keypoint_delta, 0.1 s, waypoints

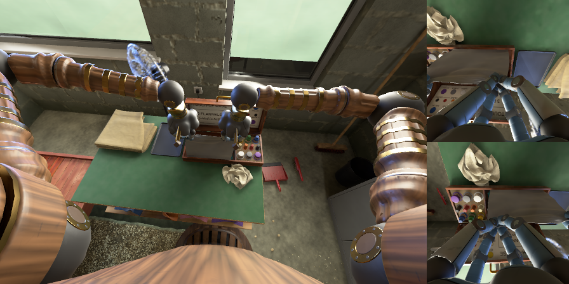R 77 631 428, -6 99 15, -66 -15 74, 0, tips 0 -9 181, 12 -2 181, -2 10 181, -14 3 182. L -112 634 438, 7 99 14, -75 14 -64, 0, tips 0 10 181, 11 4 184, 1 -8 183, -10 -1 183. Camera 1707, 0 85 53, 100 0 0

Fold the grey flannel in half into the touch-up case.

R501525515501497515501496514t500528481i461502470m501460469r542497469 L500525513502499515502497515t500471481i453496468m500545468r544501468
